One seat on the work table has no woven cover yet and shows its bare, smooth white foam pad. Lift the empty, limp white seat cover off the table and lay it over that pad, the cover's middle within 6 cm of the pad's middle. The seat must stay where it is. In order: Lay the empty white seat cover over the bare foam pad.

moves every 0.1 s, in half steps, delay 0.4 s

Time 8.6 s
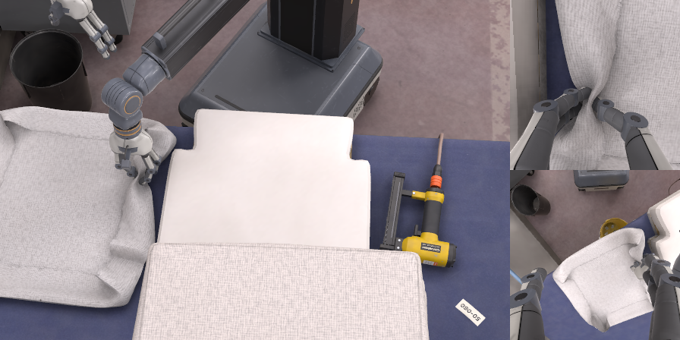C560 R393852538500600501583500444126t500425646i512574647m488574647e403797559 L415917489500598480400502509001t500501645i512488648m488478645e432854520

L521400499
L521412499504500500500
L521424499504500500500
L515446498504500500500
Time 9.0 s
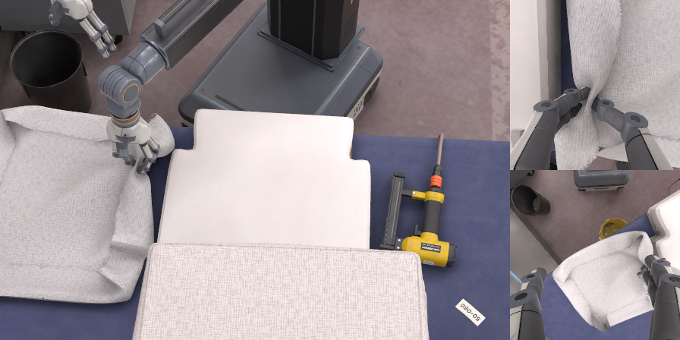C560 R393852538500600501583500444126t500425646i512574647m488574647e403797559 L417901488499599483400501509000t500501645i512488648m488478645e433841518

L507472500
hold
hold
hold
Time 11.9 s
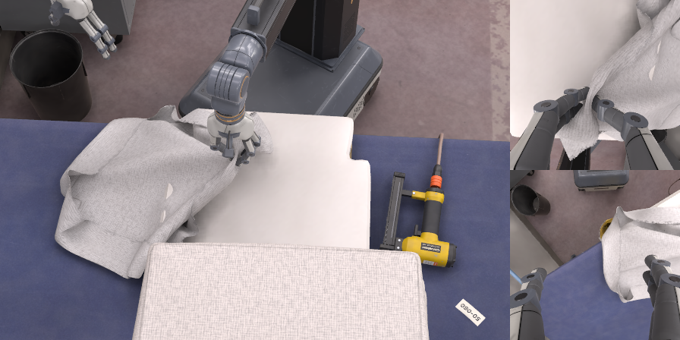C560 R393852538500600501583500444126t500425646i512574647m488574647e403797559 L475877476499600495400499509000t500501645i512488648m488479645e481819503

L606520475502500499500
L606528477
L604534483502500499500
L602538487
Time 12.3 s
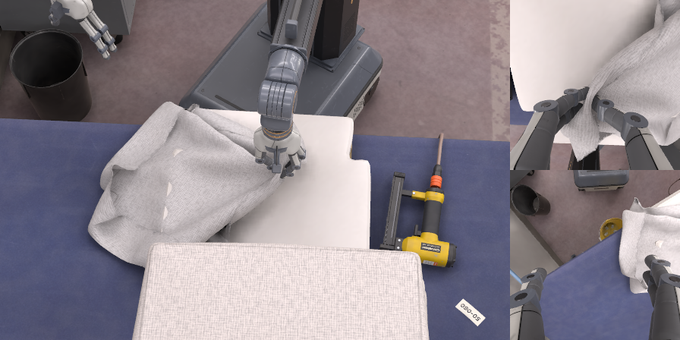C560 R393852538500600501583500444126t500425646i512574647m488574647e403797559 L498881470500600499400500509000t500501645i512488648m488479645e500822497

L594542489
L580546493
L563546496
L546542498
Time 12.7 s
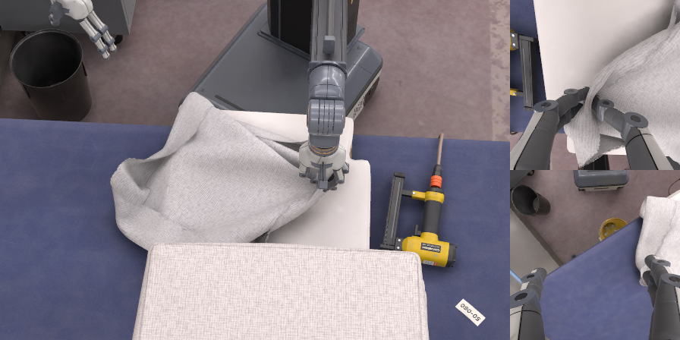C560 R393852538500600501583500444126t500425646i512574647m488574647e403797559 L520887466500600500400500509000t500500645i512488648m488479645e519827491

L529534498
L516518500
L505504501
hold
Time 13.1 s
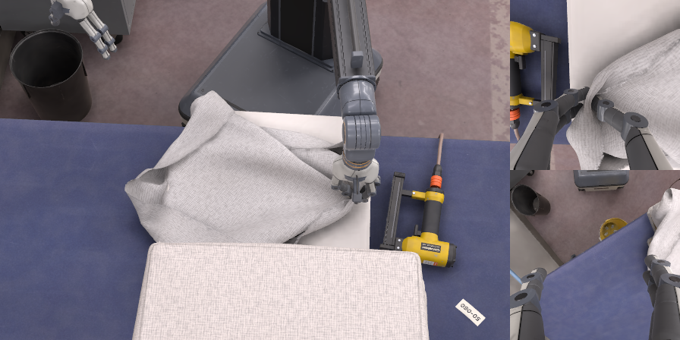C560 R393852538500600501583500444126t500425646i512574647m488574647e403797559 L536898464500600500400500509000t500500645i512488648m488480645e533836489

hold
L499498503
hold
hold
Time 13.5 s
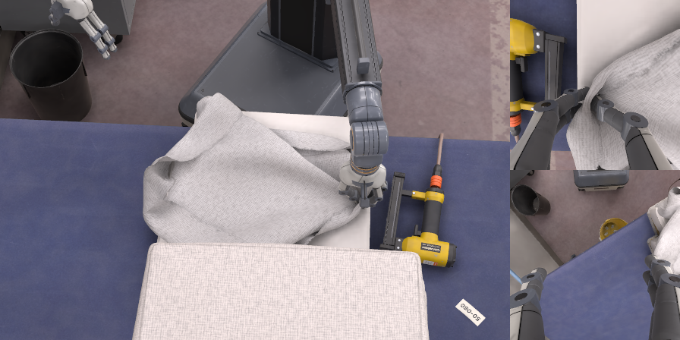C560 R393852538500600501583500444126t500425646i512574647m488574647e403797559 L539901463500600500400500509000t500500644i512488648m488480645e537840489

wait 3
L504490479492500502500
L507484454485500502500
L512486439479500501500
L512494439478500502500
L510502447478500502500
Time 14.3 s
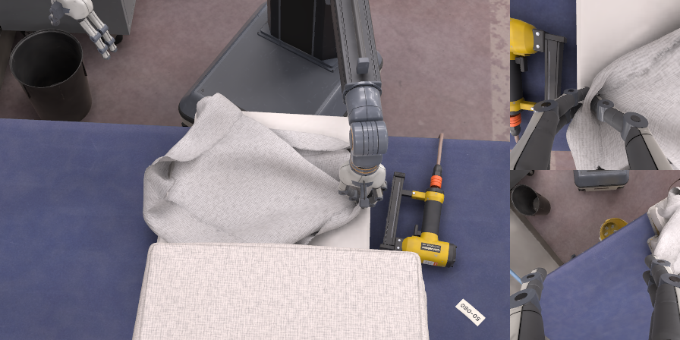C560 R393852538500600501583500444126t500425646i512574647m488574647e403797559 L539901463500600500400500509000t500500644i512488648m488480645e536840489

L505506459482500502500
L503504477489500502500
L501500495496500500500
hold
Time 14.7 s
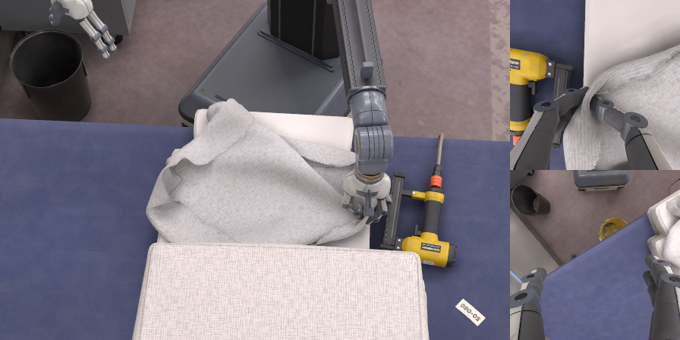C560 R393852538500600501583500444126t500425646i512574647m488574647e403797559 L540900452499599487400500509000t500500644i512488648m488480645e539839485

L499496503
hold
hold
hold
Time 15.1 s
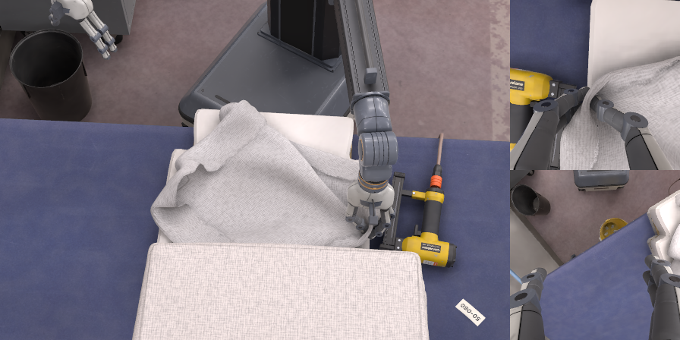C560 R393852538500600501583500444126t500425646i512574647m488574647e403797559 L541901446498598479400500509000t500500644i512488648m488480645e540841484

L499498503500502500500t500488493i500516493m500504499
Lt500511500i500498498m500495501
Lt500531501i500482499m500487502
Lt500530502i500480499m500485502
Lt500525501i500478500
Lt500518499i500488499
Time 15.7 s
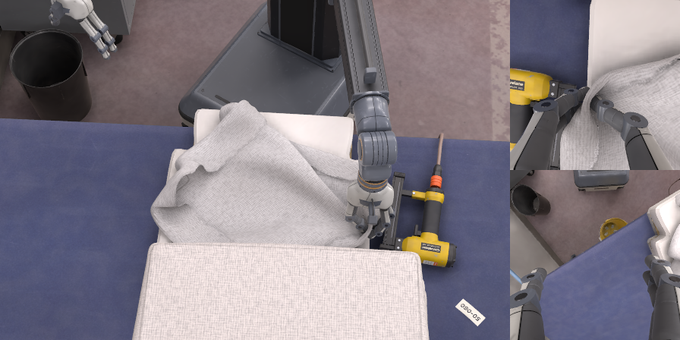C560 R393852538500600501583500444126t500425646i512574647m488574647e403797559 L541901446498598479400500510000t500500644i512488648m488480645e540841484

L499494503t500514499i500494500
L499486503t500511499
L501476502498498501500
L501464502t500503500i500501500m500501500
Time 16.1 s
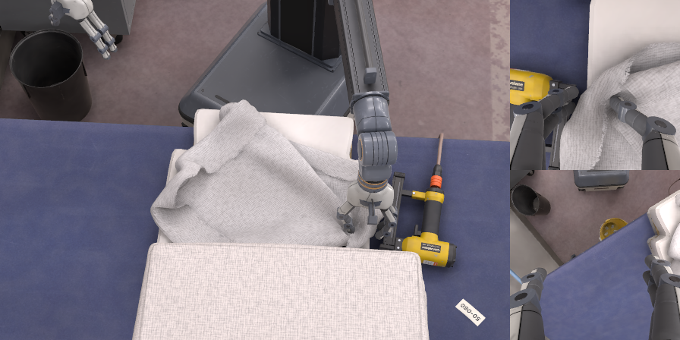C560 R393852538500600501583500444126t500425646i512574647m488574647e403797559 L541901446498598479400500510047t500531646i512468647m488466647e540841484

L500454504t500494500i500504499m500504499
L500444507t500487500i500508499m500508499
L502436511t500482498i500511498m500511498
L502424515t500499501i500497501m500496501
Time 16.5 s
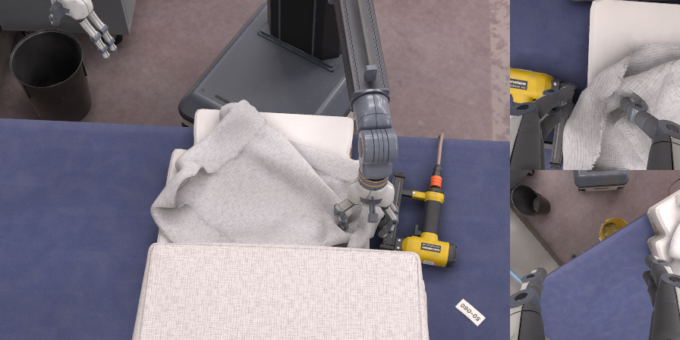C560 R393852538500600501583500444126t500425646i512574647m488574647e403797559 L541898446498598479400500509061t500543645i512464647m488465647e540839484

L503416520t500505501m500493501
L502408527i500492501
L503406531
L505412535
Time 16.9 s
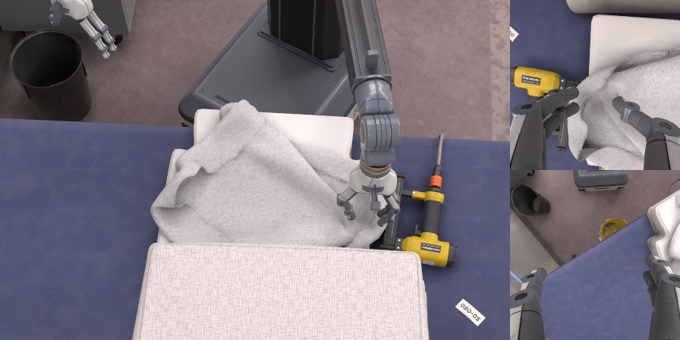C560 R393852538500600501583500444126t500425646i512574647m488574647e403797559 L541887447498598479400500509039t500529644i512472645m488473645e540830485

L505422535
L504436530
L503450524
L502472515
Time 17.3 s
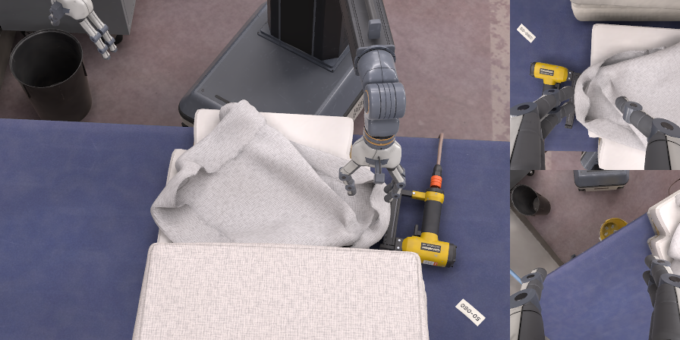C560 R393852538500600501583500444126t500425646i512574647m488574647e403797559 L542866453498598479400500509054t500536645i512464647m488465647e540812491

hold
L499496503
hold
hold
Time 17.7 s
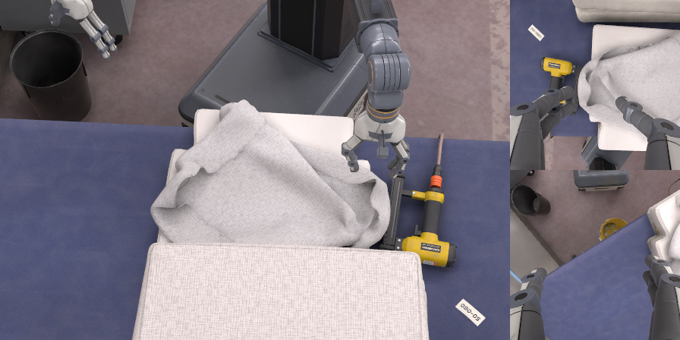C560 R393852538500600501583500444126t500425646i512574647m488574647e403797559 L542856458498598479400500509055t500536645i512464647m488465647e541804495

hold
hold
hold
hold
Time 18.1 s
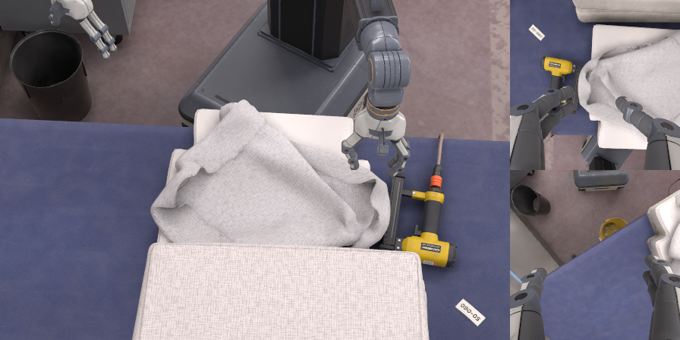C560 R393852538500600501583500444126t500425646i512574647m488574647e403797559 L542856458498598479400500509055t500536645i512464647m488465647e541803496

hold
hold
hold
hold
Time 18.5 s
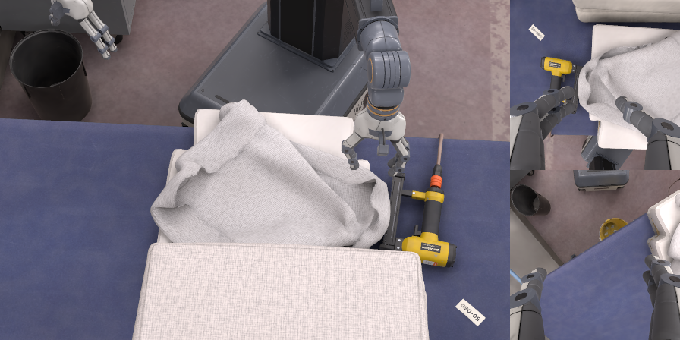C560 R393852538500600501583500444126t500425646i512574647m488574647e403797559 L542856458498598479400500509055t500536645i512464647m488465647e541803496

done
